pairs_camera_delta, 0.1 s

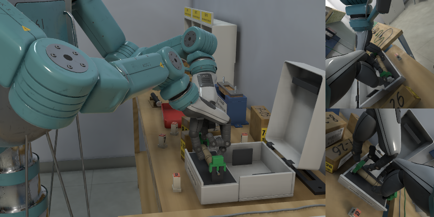R 103 98 811, 2 95 30, 99 -6 13, 13, tips 15 28 124, 15 67 125, 6 43 75. L 93 55 873, 2 95 30, -14 -29 95, 7, tips 15 -30 124, 15 -62 126, 6 -44 74. Base. Camera 422, -2 -95 -30

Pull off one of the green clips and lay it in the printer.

R: position x=+0 y=+5 z=+2 rotation rx=+0.6 ry=-0.1 rz=+0.4 grip=-5 thumb thumb_x=+0 thumb_y=+4 thumb_z=+0 index index_x=+0 index_y=-4 index_z=+0 middle middle_x=+0 middle_y=+0 middle_z=+0 | L: position x=+0 y=+4 z=+0 grip=-5 thumb thumb_x=+0 thumb_y=-2 thumb_z=+0 index index_x=+1 index_y=+5 index_z=+0 middle middle_x=+0 middle_y=+0 middle_z=+0 | base forward=+0 left=+0 turn_left=+0.0
